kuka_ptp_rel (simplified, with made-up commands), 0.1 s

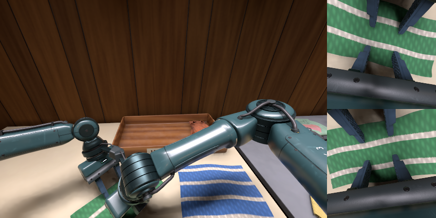R joints 93 9 -101 118 -113 70 69, 336 86 797, 26 28 -92, 72 -69 -1, 46. L joints 87 47 -94 108 109 -78 -76, 379 131 797, -27 -29 -92, -73 68 0, 46. Torso joints 255. Base. Camera 119 -6 1211, 88 -6 -47, -7 -100 0

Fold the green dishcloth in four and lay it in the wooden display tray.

R: PTP_REL {A1 -0.21, A2 -0.22, A3 -0.19, A4 -0.09, A5 -0.39, A6 -0.04, A7 0.23}
R: GRIP(41.5)
L: PTP_REL {A1 -0.01, A2 0.12, A3 0.01, A4 0.22, A5 -0.03, A6 0.02, A7 0.10}
L: GRIP(41.7)
